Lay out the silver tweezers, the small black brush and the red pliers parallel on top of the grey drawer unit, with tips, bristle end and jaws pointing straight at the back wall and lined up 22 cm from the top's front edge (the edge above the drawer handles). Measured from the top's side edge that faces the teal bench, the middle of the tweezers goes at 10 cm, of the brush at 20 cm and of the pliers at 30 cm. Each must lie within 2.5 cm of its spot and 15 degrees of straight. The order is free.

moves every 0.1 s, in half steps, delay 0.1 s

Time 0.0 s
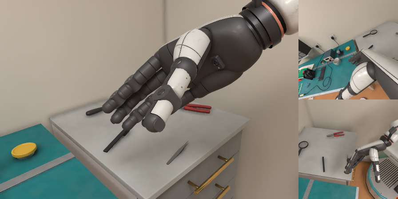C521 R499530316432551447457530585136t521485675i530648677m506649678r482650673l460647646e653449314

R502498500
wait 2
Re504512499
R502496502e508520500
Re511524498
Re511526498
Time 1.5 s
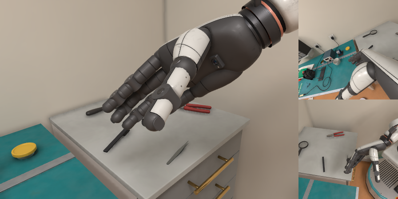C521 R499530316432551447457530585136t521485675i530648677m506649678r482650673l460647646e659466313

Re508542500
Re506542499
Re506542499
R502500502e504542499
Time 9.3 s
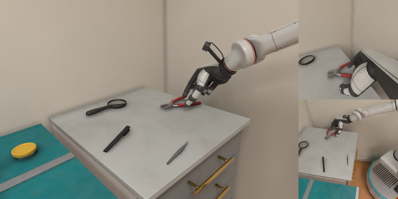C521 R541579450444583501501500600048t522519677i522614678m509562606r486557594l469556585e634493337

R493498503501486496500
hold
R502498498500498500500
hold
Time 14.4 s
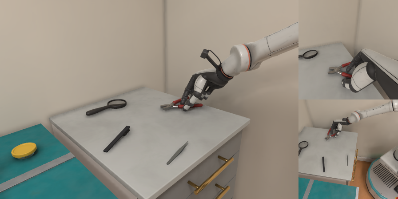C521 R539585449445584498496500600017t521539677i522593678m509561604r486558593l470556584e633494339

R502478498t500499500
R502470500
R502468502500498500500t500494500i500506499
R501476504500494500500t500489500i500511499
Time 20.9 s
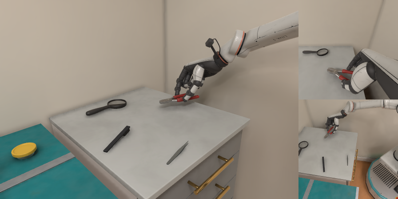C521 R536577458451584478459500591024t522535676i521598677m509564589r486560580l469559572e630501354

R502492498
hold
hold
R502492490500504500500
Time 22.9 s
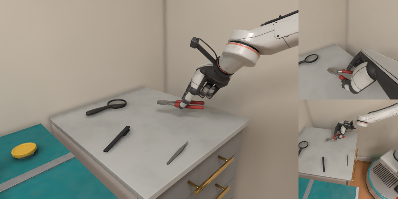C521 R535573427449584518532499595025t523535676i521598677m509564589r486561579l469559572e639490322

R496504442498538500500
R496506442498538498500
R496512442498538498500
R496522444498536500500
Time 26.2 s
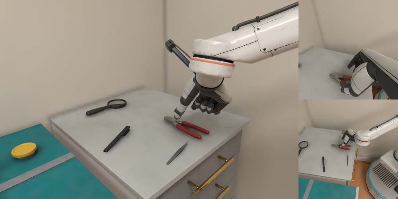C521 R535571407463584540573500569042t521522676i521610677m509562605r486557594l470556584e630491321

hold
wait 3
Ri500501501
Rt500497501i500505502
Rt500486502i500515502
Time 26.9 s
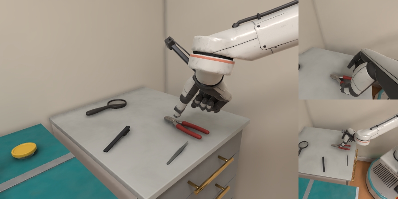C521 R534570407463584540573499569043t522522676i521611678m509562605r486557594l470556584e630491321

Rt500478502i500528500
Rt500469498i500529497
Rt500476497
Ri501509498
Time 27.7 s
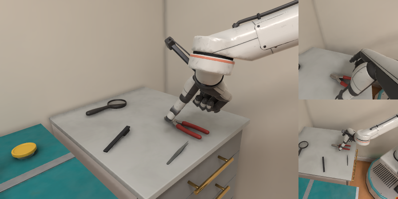C521 R534570407463584540573499569099t521485675i522649676m509562605r486557594l470556584e630491321

R498498500500496498500t500512502i500488502
R494498499501492494500t500516501i500489500
R486498497501486488500t500513500i500495498
R477498495501480484500t500510500
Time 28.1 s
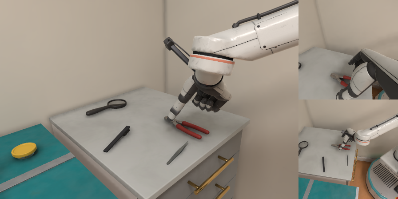C521 R533570406464585539570497571076t522500677i522632680m509562605r486557594l470556584e629492322

R467498493503472478500t500511500i500494499
R462498494506468475500t500512500i500489500
R460498493506466475500t500511500i500487500
R457498491504464472500t500509499i499487499
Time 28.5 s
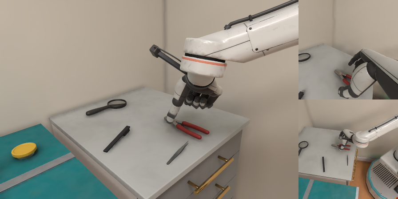C521 R526571405472590534551484584057t521513677i522623678m509562605r486557594l470556584e625493322

R457496491504464472500t500509494i499488491
R457496493504464472500t500510487i500488484
R459498493504464474500t500508485i502489481
R459498491504464474500t500503492i503490488
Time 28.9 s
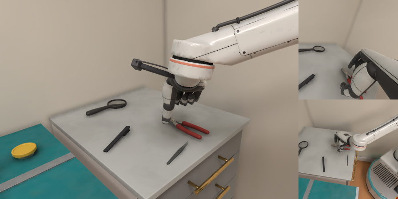C521 R517570403484594530522474594035t522527667i522605665m509562605r486557594l470556584e620494323

R457496491504462474500t502505490i502490495
R459496491504464474500t502510493i501494499
R459498493506464475500t502511494i501495500
R457498493506464475500t499498502i500499500
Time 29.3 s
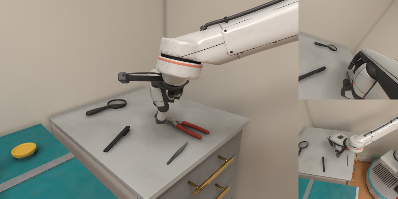C521 R508570401497595530490470595021t524536655i524594656m509562605r486557594l470556584e615496324

R457498491504464474500t499498501i500496499m500500498r500500498l500500498
R457498491504464474500t500497499i500499500m500500501r499500500l500500501
R457500493504464474500t501506498m500500501r500500501
R459504493504464474500t501506498i500498499m500500501r500500501l500500501
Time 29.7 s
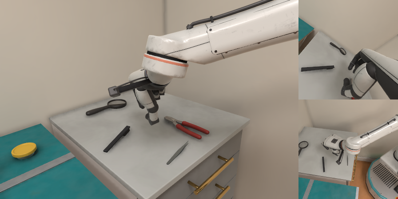C521 R499570400509594533458473587020t523535655i525591656m509561605r486557593l470556584e609499325

R457510491504464474500t501504500i499500500
R457516491504464474500t500501499i500499499
R457522491504464474500t500503499i500496499m500500497r500500497l501500497
R457528491504464474500t500506498i501494498m500499495r500500496l501501496
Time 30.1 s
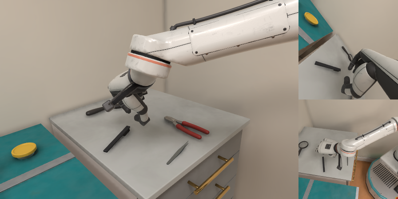C521 R491572398518590539435481573015t524540655i524591656m509561605r486557594l470556585e604502326

R459530491503466476500t500500501i499502501m500501501r500500501l500500501
R463530492503468478500i499504501m500501503
R471526494502474482500m500500503
R479522495503480488500m500500501
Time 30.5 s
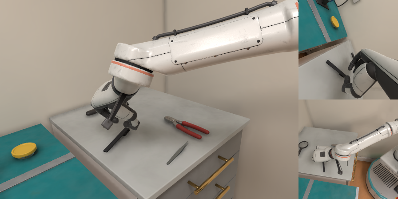C521 R481579397525584547414497552014t524542655i524592656m509562605r486557594l469556584e594509328

R488514497501488494500
R497508497
hold
R502500500
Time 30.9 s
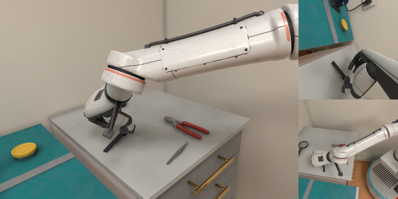C521 R479582396526583550411500545014t524541655i524592656m509561605r486557594l469556585e593511328

R502498500500500500500
hold
hold
R505502497
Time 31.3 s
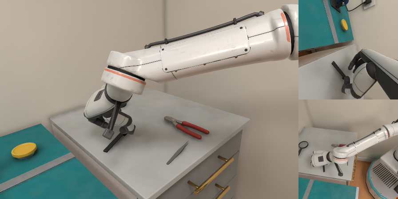C521 R479582396526583550411500545015t524541655i524592656m509561605r486557594l469556585e593511328

R507506495
R510510492500500502500
R512514490
R510516494
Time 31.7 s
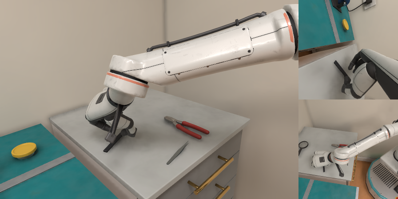C521 R480585395525583550411500545014t524541655i524592656m509561605r486557594l469556585e595509328

R505516497
R502512498
R502506498
R502502500
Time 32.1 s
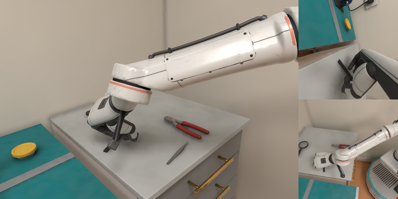C521 R481588394525583550411500545015t524541655i524592656m509561605r486557594l469556585e594509328

hold
hold
Rt500506499i500495500
hold
Rt500505500
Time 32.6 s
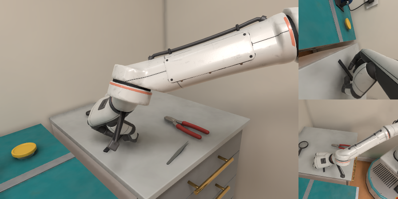C521 R481588394525583550411500545010t524544654i525590656m509561605r486557594l469556585e594509328

Ri500495500
hold
Rt500502500i500495500
Rt500503500i500495500
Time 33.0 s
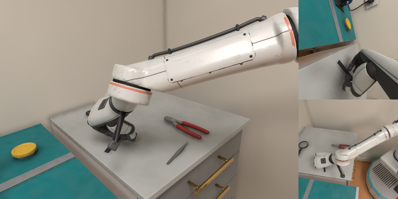C521 R481588394525583550411500545005t524547655i525585657m509561605r486557594l469556585e594509328

Rt500503500i500495500
Rt500504500i500495500
Rt500504500i500499500
Rt501501499i501498499r500500499
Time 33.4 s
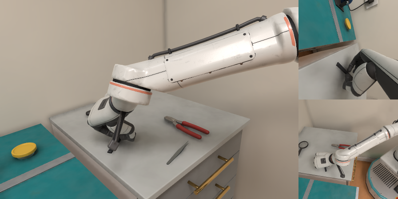C521 R481588394525583550411500545000t524550655i526580658m509561605r486557594l469556585e594509328

Rt501504497i501494496m500500497r500501496l501500497
Rt501507496i501491495m500499495r500500496l501501496
Ri501491495m500500495r500500496
R502494500t501508497i502491496m500500495r500500496l501501496
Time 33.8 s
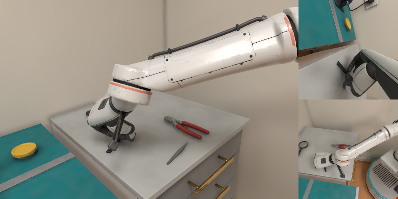C521 R481588394525583550411500545000t524551654i526580657m509561600r486557590l470557581e594509328

R502488500m500500495r500500496
R502478500t501509496m500500496r500501496l501501497
R502470498m500500496r500501496l500501497
R500466498m500500496r500501496l500501497
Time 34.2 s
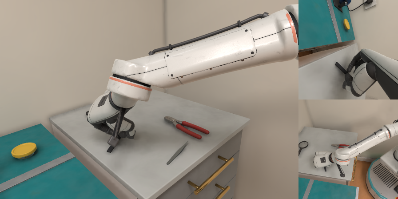C521 R481585395525583550411500545000t525551655i527579657m509561595r486558586l470558577e595509328

R500466500m500500496r499501496l500501497
R502472500
Rm500502498r499501497l500501497
R502496500
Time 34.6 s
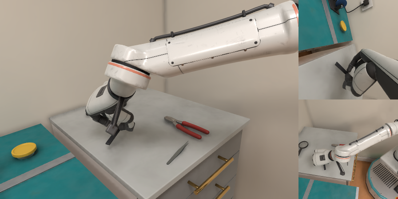C521 R481579394525583550411500545000t525551655i527579657m509562591r486559581l469559573e596508327

Rm500502498r500502499
hold
hold
R506496499500496500500
R510494500500490500500
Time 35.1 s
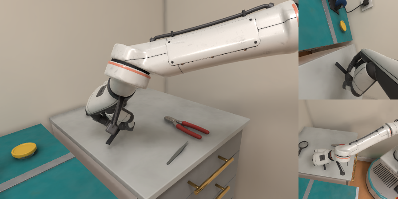C521 R481579394525583550411500545000t525551655i527579657m509564589r486560580l469560572e596508327

R520490502500482502500
R526492504500474500500
R532492503498466500500
R534496503498464502500
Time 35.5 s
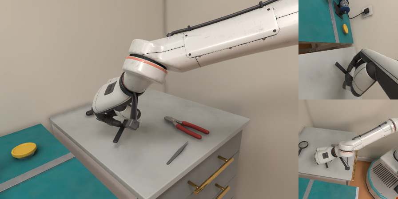C521 R485577395515583554404500527000t525551655i527579657m509564589r486560580l469560572e606502327

R536496506498464502500
R536498506498464500500
R533498507498466500500
R531498507498468502500
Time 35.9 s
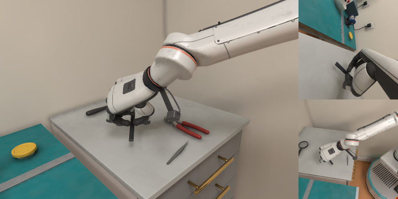C521 R491577396500583556400501499000t525551655i527579657m509564589r486560580l469560572e617496327

R529498506498472502500
R529498506500474500500
R527498508498474500500
R527500508498474500500
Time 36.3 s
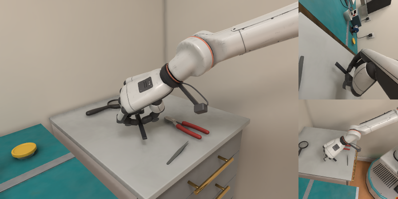C521 R496577397488583555402500478000t525551655i527579657m509564589r486560580l469560572e624494328

R527500506498474500500
R528502504498472498500
R529506506498470498500
R531512507498466500500
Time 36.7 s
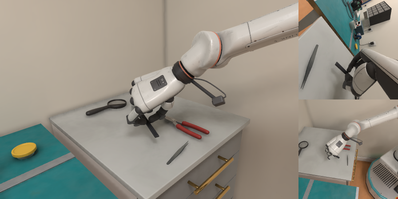C521 R501578398478583552408500460000t525551655i527579657m509564589r486560580l469560572e627493329

R534518505498464500500
R532524505497466497500
R524528503497474497500
R518528502498482500500
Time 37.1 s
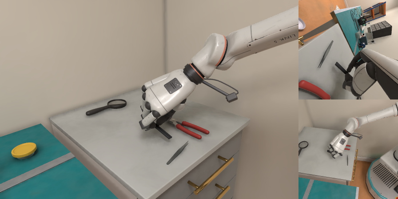C521 R507582399465583544422500437000t525551655i527579657m509564589r486560580l469560572e627494333

R510526500498490500500
R504522499
R502516498
R502508498t501507497i501493497r500501499
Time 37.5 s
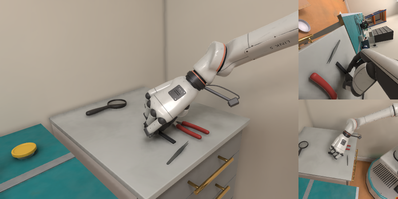C521 R507587399463583541425500434000t524551654i527579657m509564589r486560580l469560572e626495335

Rt500502499i500498499r500500499
Rt500499500i500501500r500499500
Rt501498500r500500501
Rt501497501i500502500
Rt501497501i500503500
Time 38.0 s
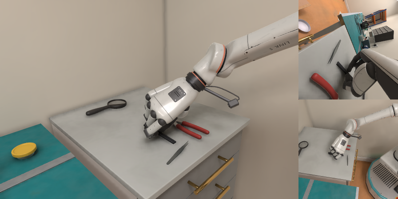C521 R508588399463583541425500434002t525549655i526581657m509564589r486560580l469560572e626495335

Rt500494501i499508500m500499503r500499502l500499502
Rt500494500i499508500m500499508r500497504l501496504
Rt500497499i499505499m500497510r500497509l500499506
Rm500499510l501497506
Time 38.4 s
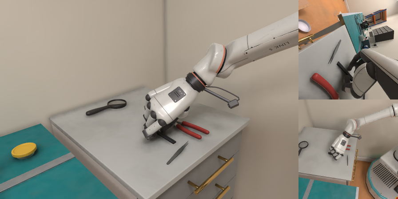C521 R508588399463583541425500434011t525543655i525589657m509563595r486558583l469557575e626495335

Rt500501500m499500508r500500506l501499507
Rr500500503l501499506
Rm500500503r500500503l500500503
Rr500500503l500500502
